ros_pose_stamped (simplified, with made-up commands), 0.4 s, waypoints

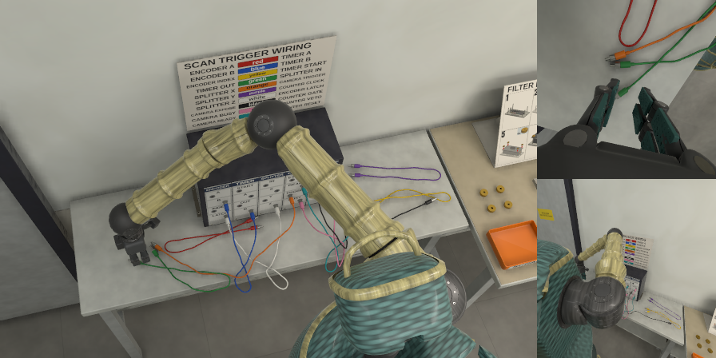R 739 152 78, 0 1 -100, -94 35 0, 34. Base. Camera 11 340 1729, 36 -34 -87, -65 -76 3
pose: {position: {x: 0.7388, y: 0.1515, z: 0.0780}, orientation: {x: -0.569, y: 0.822, z: 0.002, w: 0.004}}
gripper: {position: 0.0344}
base: {forward: 0.0000, left: 0.0000, turn_left: 0.000}

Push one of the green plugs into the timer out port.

pose: {position: {x: 0.7288, y: 0.1438, z: 0.0685}, orientation: {x: -0.310, y: 0.951, z: 0.001, w: 0.005}}
